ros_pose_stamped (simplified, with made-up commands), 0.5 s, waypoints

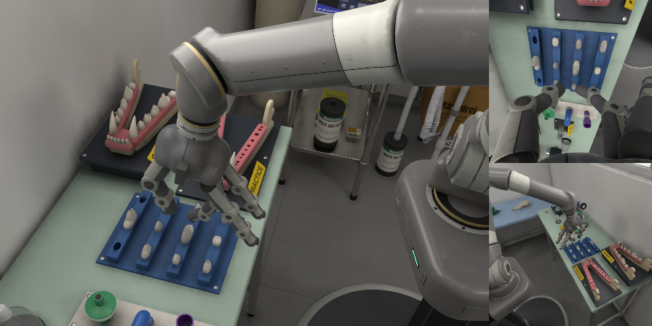R 550 20 120, 16 1 -99, -96 23 -15, 18, tips 0 -22 176, 30 124 157, 0 20 178, -30 125 157. Base. Camera 480 554 746, -4 -72 -70, -100 1 5
pose: {position: {x: 0.5503, y: 0.0197, z: 0.1197}, orientation: {x: -0.620, y: 0.781, z: -0.045, w: 0.065}}
gripper: {position: 0.0185}
thumb: {thumb_x: 0.0000, thumb_y: -0.0220, thumb_z: 0.1758}
index: {index_x: 0.0303, index_y: 0.1243, index_z: 0.1572}
middle: {middle_x: 0.0000, middle_y: 0.0198, middle_z: 0.1779}
ring: {ring_x: -0.0303, ring_y: 0.1248, ring_z: 0.1569}
base: {forward: 0.0000, left: 0.0000, turn_left: 0.000}

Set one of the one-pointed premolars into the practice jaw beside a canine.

pose: {position: {x: 0.5612, y: 0.0613, z: 0.0505}, orientation: {x: -0.610, y: 0.792, z: 0.026, w: -0.019}}
thumb: {thumb_x: 0.0000, thumb_y: -0.0213, thumb_z: 0.1758}
middle: {middle_x: 0.0000, middle_y: 0.0191, middle_z: 0.1779}
ring: {ring_x: -0.0303, ring_y: 0.1238, ring_z: 0.1576}
base: {forward: 0.0001, left: 0.0000, turn_left: 0.000}
